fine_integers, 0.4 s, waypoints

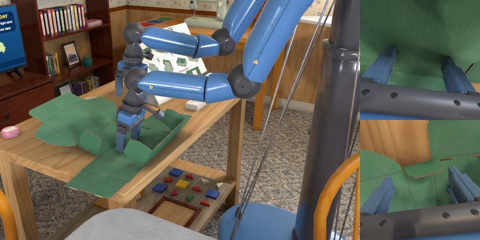R 571 -57 876, 10 -4 -99, -94 33 -11, 94. L 558 106 777, 20 -7 -98, 34 94 0, 80. Base. Camera 304 1138 1343, 7 -90 -42, -100 -8 -1
57146,-5705,87609,-17797,25078,-1381,9375,55798,10623,77733,4995,28888,-523,8026,0,0,0

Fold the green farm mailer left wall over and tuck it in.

57613,-5662,87470,-17792,25123,-1235,9375,55804,10695,76612,5036,28978,-519,8029,19,24,-2
